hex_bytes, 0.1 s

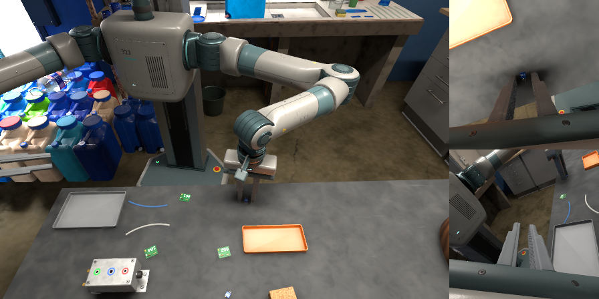R -454 456 409, 82 32 47, 19 62 -76, 16. L 62 612 409, 0 100 0, -98 0 20, 28. Base. Camera 624, 0 71 70, 100 1 0

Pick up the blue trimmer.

800800800800800800DF67FA8017FA800800800FFF800800800
